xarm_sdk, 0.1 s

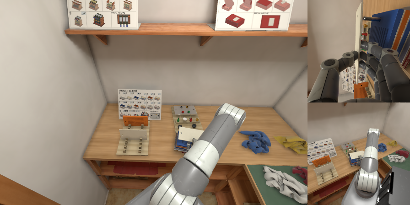R 272 -423 1018, 66 -72 -20, -13 14 -98, 0, tips 0 -12 175, 30 10 178, 0 10 178, -30 10 178. Base. Head -35 41. Camera 9 108 1852, 62 -43 -66, -57 -82 0
arm.set_servo_cartesian([272.0, -422.7, 1017.6, -101.3, -0.1, -137.5])
arm.set_gripper_position(0)
arm.move_thumb(0.0, -12.0, 175.1)
arm.move_index(30.3, 9.5, 177.7)
arm.move_middle(0.0, 9.6, 177.8)
arm.move_ring(-30.3, 9.6, 177.6)
base.move(0.0, 0.0, 0.0)
head.move(-34.6, 41.3)

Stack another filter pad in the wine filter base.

arm.set_servo_cartesian([272.5, -422.0, 1012.3, -102.4, 0.1, -137.5])
arm.move_thumb(0.0, 6.2, 166.1)
arm.move_index(30.3, 0.5, 173.8)
arm.move_middle(0.0, -0.4, 173.9)
arm.move_ring(-30.3, -0.2, 173.6)
